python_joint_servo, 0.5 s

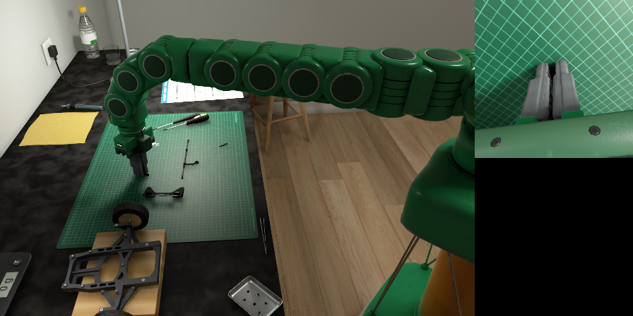R joints -49 29 11 0 -1 30 -162, 765 462 766, 0 0 -100, 16 -99 0, 7. Camera -42 941 1431, 56 -60 -58, -74 -67 -2
arm.servo_j([-0.853, 0.510, 0.191, 0.008, -0.015, 0.527, -2.829])
arm.gripper.move(0.007)

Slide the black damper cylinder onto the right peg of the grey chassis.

arm.servo_j([-0.939, 0.435, 0.237, 0.089, -0.093, 0.465, -2.855])
arm.gripper.move(0.000)
